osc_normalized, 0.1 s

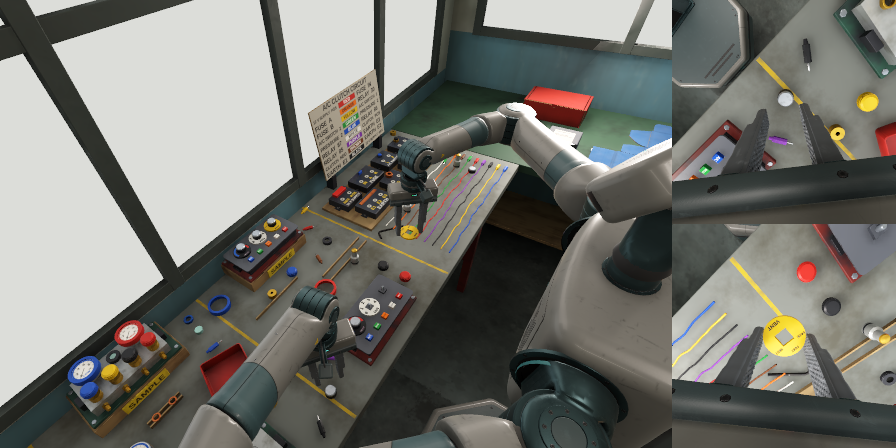R 507 -256 116, 0 0 -100, 75 66 0, 55. L 449 227 92, 0 -1 -100, 58 81 -1, 42. Camera 166 484 907, 47 -56 -69, -80 -59 -7

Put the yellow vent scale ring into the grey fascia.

[-0.018, 0.174, -0.003, 0.000, 0.000, 0.000, 0.30, 0.001, 0.003, -0.005, 0.000, 0.000, 0.000, 0.34]
